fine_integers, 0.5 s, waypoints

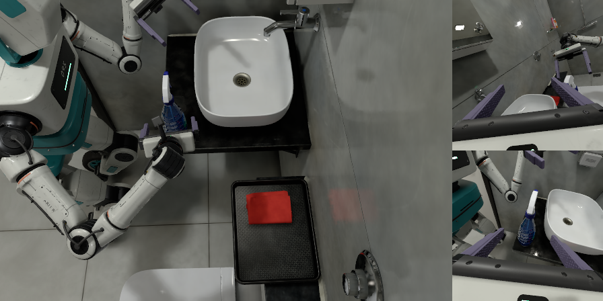R 440 -124 962, -10 79 -60, 99 13 0, 128. L 475 146 1090, 63 -77 -7, -75 -59 -32, 128. Camera 601 -725 1912, 0 47 -88, 100 -3 -2
43972,-12420,96161,-15403,-17592,-7651,12800,47540,14566,109033,16962,-11655,18427,12800

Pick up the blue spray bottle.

44026,-11805,95949,-15447,-17737,-7553,12800,47520,14547,109039,16945,-11662,18423,12800
